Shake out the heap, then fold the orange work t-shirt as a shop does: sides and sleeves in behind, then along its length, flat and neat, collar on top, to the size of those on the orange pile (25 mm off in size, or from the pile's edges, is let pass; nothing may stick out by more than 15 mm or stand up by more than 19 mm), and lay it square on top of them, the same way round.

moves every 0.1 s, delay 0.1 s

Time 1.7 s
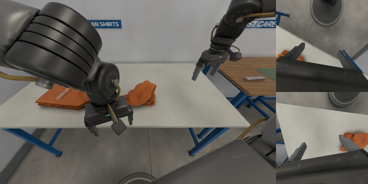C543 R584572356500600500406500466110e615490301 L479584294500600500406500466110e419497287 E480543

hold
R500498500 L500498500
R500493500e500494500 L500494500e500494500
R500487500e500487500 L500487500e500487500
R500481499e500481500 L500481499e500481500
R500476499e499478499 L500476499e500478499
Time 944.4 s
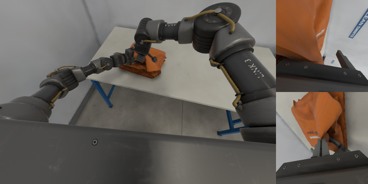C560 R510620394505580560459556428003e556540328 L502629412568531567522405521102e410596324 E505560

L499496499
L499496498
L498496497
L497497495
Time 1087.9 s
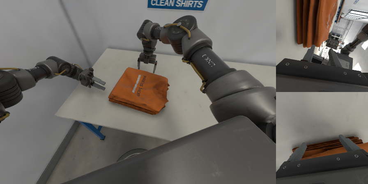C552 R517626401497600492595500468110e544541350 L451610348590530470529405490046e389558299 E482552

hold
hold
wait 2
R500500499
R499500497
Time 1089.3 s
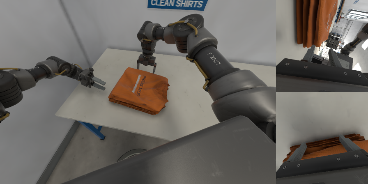C552 R515626396497600492595500468110e549540351 L451610348590530470529405490046e389558299 E482552

R498499494
R498499494
R499500495
hold
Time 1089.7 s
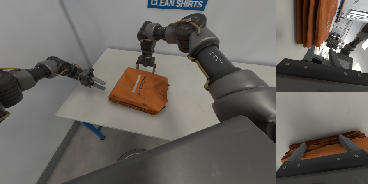C552 R514626394497600491595500467110e551539351 L451610348590530470529405490046e389558299 E482552

R500500498
hold
hold
hold
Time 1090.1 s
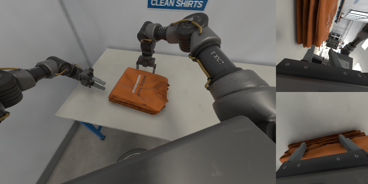C552 R514626393497600491595500467110e551539351 L451610348590530470529405490046e389558299 E482552

R499499500
R499498500
R500497500
R500496500
R500496499501499499500
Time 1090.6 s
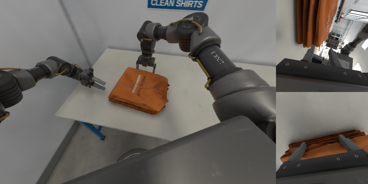C552 R514625394497600491595500467110e551538351 L451610348590530470529405490046e389558299 E482552

R500496499
R500497498
R499498498
R499500496
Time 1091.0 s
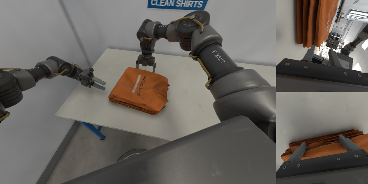C552 R514624393498600492595500468110e552537351 L451610348590530470529405490046e389558299 E482552

R498500495
R498500494
R498499494
R499500494
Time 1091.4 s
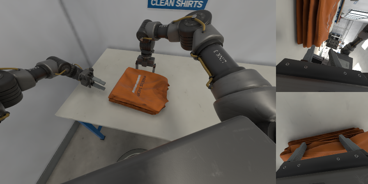C552 R513624391498600492595499468110e553537351 L451610348590530470529405490046e389558299 E482552

R499500495
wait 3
R500500499
hold
R500500498
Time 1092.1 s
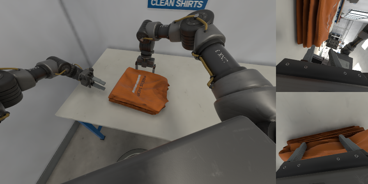C552 R513624390498600492595499468110e554537351 L451610348590530470529405490046e389558299 E482552

R499500497
R499500497499500501500
R499500497
R500500497
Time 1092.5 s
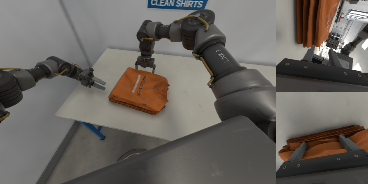C552 R513624389497600491595500468110e555537351 L451610348590530470529405490046e389558299 E482552

R499500497
hold
hold
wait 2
R501500503
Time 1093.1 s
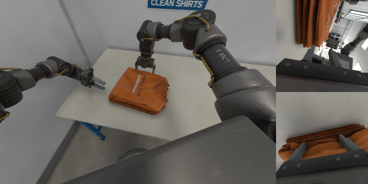C552 R512624388497600491595500468110e555537351 L451610348590530470529405490046e389558299 E482552

R503500506
R504500511
R505500514
R506500516
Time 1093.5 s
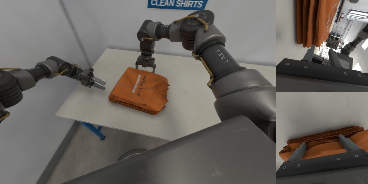C552 R513624391497600491595500468110e552537351 L451610348590531470529405490046e389558299 E482552

R506499516
R504499513501500500500
R503497510
R502492506
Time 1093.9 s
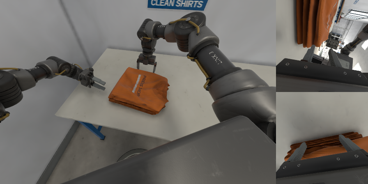C552 R516624397497600492595500468110e548538351 L451610348590530470529405490046e389558299 E482552

R502487505
R501482503
R501479502
R501478502
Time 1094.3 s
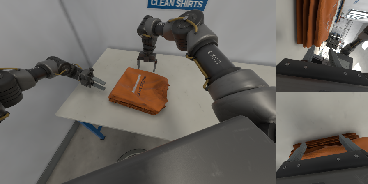C552 R516618399497600492595500468110e546535350 L451610348590530470529405490046e389558299 E482552

R501481501502500499500
R500485500507500497500
R500486499512500496500
R500486496515500495500
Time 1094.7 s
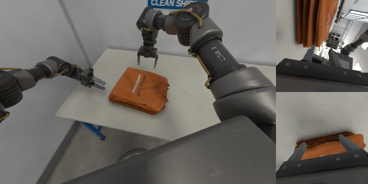C552 R516611399500600498595500468110e551529349 L451610348590530469529405490046e389558299 E482552

R499486494517500495500
R497487491517500495500e516479495
R497489488516500495500e507476493
R496490486514500495500e502479493
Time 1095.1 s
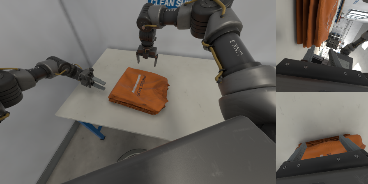C552 R516605397507597522595501468110e559520347 L451610348590530469529405490046e389558299 E482552

R497492487512500496500
R497494490509500497500
R499497493506500498500
R499498496503500499500
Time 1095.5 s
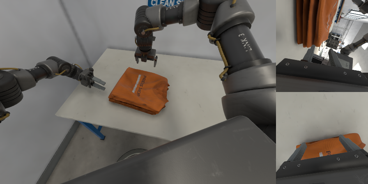C552 R514602392512592537595501468110e558516346 L451610348590530470529405490046e389558299 E482552

hold
hold
hold
R499501497
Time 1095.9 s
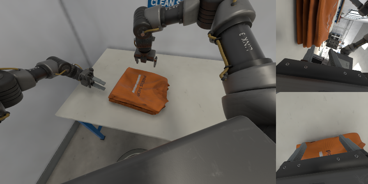C552 R514602391512591538595501468110e558516346 L451610348590530470529405490046e389558299 E482552

R498500493500500499500
R496500488e494492496
R495499485e492487494
R494500481e493489495
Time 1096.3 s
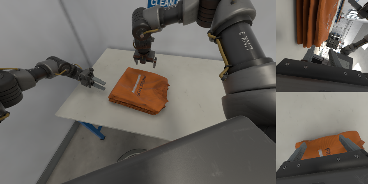C552 R513602387513591539595500468110e556513344 L451610348590530469529405490046e389558299 E482552

R494500480e494493497
R494500481
R494500484
R495500487
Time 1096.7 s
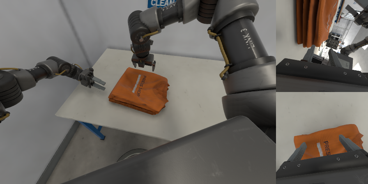C552 R510602379513591539595500468110e554511343 L451610348590530470529405490046e389558299 E482552

R497500491e493494496
R499499495
hold
hold
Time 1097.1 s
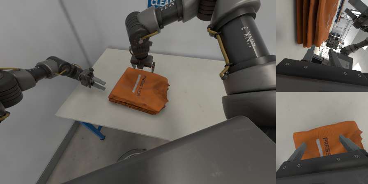C552 R510602377513591539595500468110e553509342 L451610348590530470529405490046e389558299 E482552

hold
R499500496
R497500492
R495500487
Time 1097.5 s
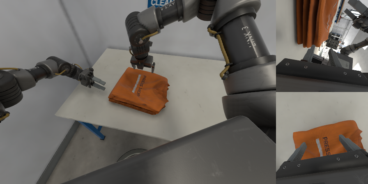C552 R509602375513591538595500468110e552509342 L451610348590530470529405490046e389558299 E482552

R494500483
R493500479e487491494
R492500477e483486490
R492499477e484488491
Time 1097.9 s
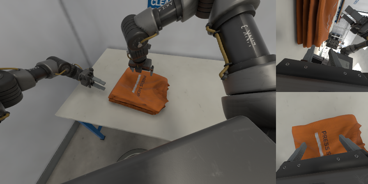C552 R506602367513591539595500468110e548506340 L451610348590530469529405490046e389558299 E482552

R493499480e488494494
R495500485
R497501490
R498500495
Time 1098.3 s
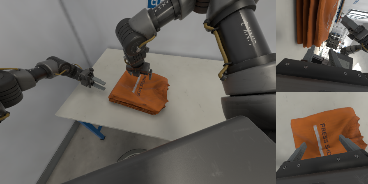C552 R504602361513591539595500468110e544504338 L451610348590530469529405490046e389558299 E482552

hold
R500500499
hold
R501500499
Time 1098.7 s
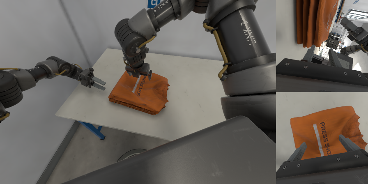C552 R504602360513591538595500468110e544504338 L451610348590530470529405490046e389558299 E482552

R501499495499501500500
R502499489499501500493
R503499482499500500500
R504500476498500500486
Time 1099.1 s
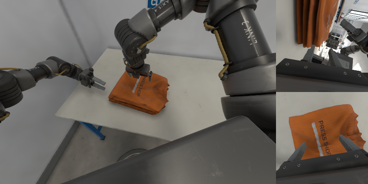C552 R505602356513592537595500468103e544503337 L451610348590530470529405490046e389558299 E482552

R504499471498500501500
R504499469497500501494
R504499468497500501500
R504500468497500501493e496492494
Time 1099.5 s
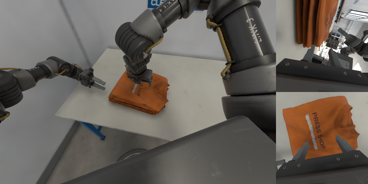C552 R506602344512593534595500468090e544501336 L451610348590530470529405490046e389558299 E482552

R503500470497500501500
R503500471497500500493
R503500472496500501500
R503500473496500501494
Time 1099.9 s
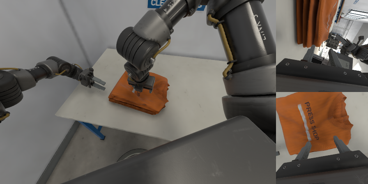C552 R507602332511595531595500468076e542498334 L451610348590530469529405490046e389558299 E482552

R502500474497500501500
R501501475497500501494
R500502475496500501500
R500504475496500501496
